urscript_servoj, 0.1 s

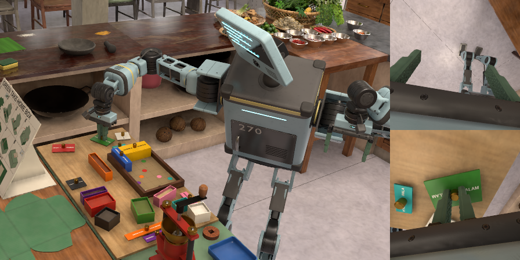R joints 116 118 -96 108 -92 81 -2, 234 -643 835, -2 -1 -100, -14 -99 1, 13. L joints 151 66 -81 122 -58 113 -116, 355 306 1104, 1 0 -100, 0 -100 0, 110. Torso joints 360. Base. Camera 1802 228 1875, -84 -25 -48, -33 94 9
servoj([2.0293, 2.0559, -1.6792, 1.8859, -1.6031, 1.4100, -0.0318]) # right
rq_move(224) # right
servoj([2.6378, 1.1526, -1.4184, 2.1361, -1.0138, 1.9639, -2.0246]) # left
rq_move(0) # left
set_torso([0.360])
set_base([0.000, 0.000, 0.0000])

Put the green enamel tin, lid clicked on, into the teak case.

servoj([2.0264, 2.0561, -1.6497, 1.8954, -1.5948, 1.4354, -0.0145]) # right
rq_move(254) # right
servoj([2.6376, 1.1536, -1.4183, 2.1361, -1.0142, 1.9640, -2.0255]) # left
set_base([0.000, 0.000, -0.0001])
